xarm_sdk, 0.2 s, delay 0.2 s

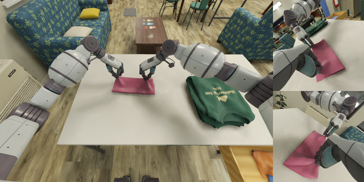R 705 -70 857, 0 1 -100, 4 100 1, 0, tips 22 47 154, 31 64 155, 6 61 155. L 710 135 867, -1 -3 -100, 4 100 -3, 0, tips 21 -48 154, 30 -60 154, 6 -61 155. Base. Head 0 55. Camera 191 0 1426, 57 0 -82, 0 -100 0
right.set_servo_cartesian([705.0, -69.6, 856.5, 179.2, -0.3, 177.8])
right.set_gripper_position(0)
right.move_thumb(21.5, 47.0, 154.3)
right.move_index(30.8, 64.0, 155.2)
right.move_middle(6.3, 61.0, 154.6)
left.set_servo_cartesian([709.7, 134.5, 867.1, -178.5, -0.2, 177.6])
left.set_gripper_position(0)
left.move_thumb(20.9, -48.3, 153.7)
left.move_index(30.0, -59.6, 153.8)
left.move_middle(5.7, -61.5, 155.4)
base.move(0.0, 0.0, 0.0)
head.move(0.0, 55.0)

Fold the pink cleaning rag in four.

right.set_servo_cartesian([727.7, -70.5, 835.3, 179.3, 0.0, 177.7])
right.move_thumb(23.1, 68.3, 146.8)
right.move_index(29.2, 50.0, 149.5)
right.move_middle(6.7, 54.8, 151.3)
left.set_servo_cartesian([732.0, 134.6, 840.6, -178.6, 0.0, 177.7])
left.move_thumb(23.2, -67.4, 146.9)
left.move_index(29.0, -49.5, 149.6)
left.move_middle(6.5, -54.4, 151.7)
head.move(0.0, 54.9)
